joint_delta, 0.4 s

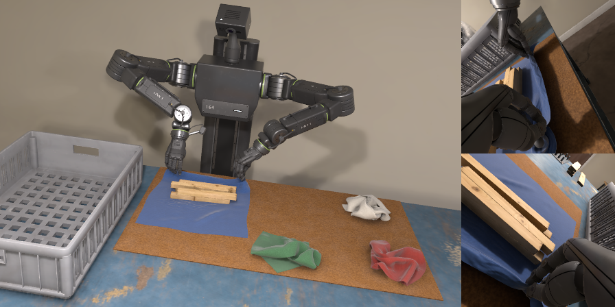R joints 110 37 -124 122 56 -62 97, 485 -110 36, -7 0 -100, 100 0 -7, 0, tips 12 36 104, 18 44 106, 2 40 106, -10 38 102, -23 40 91. L joints 105 52 -118 114 104 -35 -20, 462 116 43, 0 0 -100, -31 95 0, 0, tips 15 -47 100, 17 -54 104, 4 -35 103, -11 -43 102, -23 -45 91. Torso joints 618. Base. Camera 1961 168 807, -91 -6 -41, -11 99 10

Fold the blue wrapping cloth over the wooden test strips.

R516491504467575514445500t503522490i498485493m502492496l499501501 L496487530458574449460500t500493496i499507498m500501499r500499500l500500500 T504 B500500500
